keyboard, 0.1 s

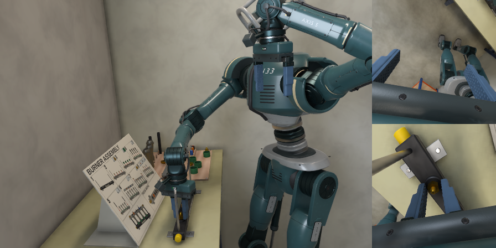R -65 570 1044, 0 100 -4, -89 2 45, 25. L 221 140 894, 0 100 -1, -39 0 92, 110. Base. Camera 615, -2 24 97, 100 8 0

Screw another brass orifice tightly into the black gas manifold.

R> s1 x25
